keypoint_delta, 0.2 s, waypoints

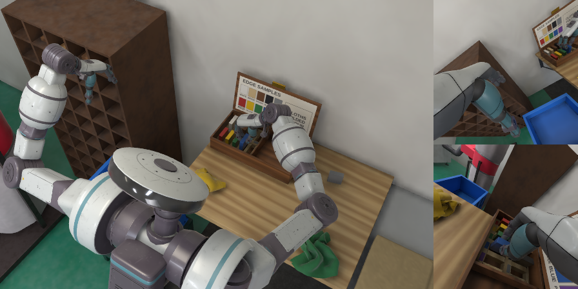R 115 1433 1237, -6 100 4, -83 -7 56, 13, tips 21 41 154, 30 73 155, 6 75 154. L -460 1132 1231, 0 100 0, -52 0 -85, 119, tips 21 14 152, 30 -130 154, 6 -130 154. Base. Camera 1524, 0 77 64, 100 1 0

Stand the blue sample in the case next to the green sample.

R500499500490499508511501494t502518495i499488496m500496498 L501499500499500500499501500 B499500500
